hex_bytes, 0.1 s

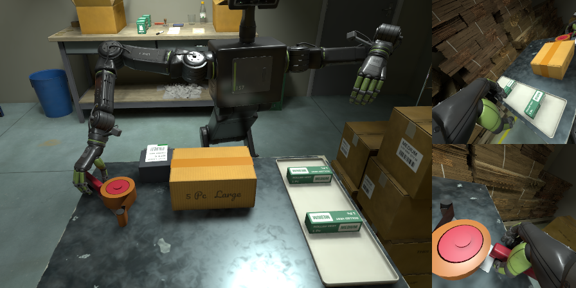R -405 649 778, 20 96 -20, -61 -4 -79, 44, tips 15 17 124, 21 76 125, 4 76 126, -13 76 121, -27 79 109. L 451 381 902, -21 98 -5, 44 14 88, 44, tips 15 -17 124, 21 -76 125, 4 -76 125, -13 -77 121, -28 -79 109. Base. Camera 680, 0 53 85, 100 0 0

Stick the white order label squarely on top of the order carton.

81A8047AE80080080089D800800800800800800800800800800800800800800800800800800800800800894800800800800800800800800800800800800800800800800800800
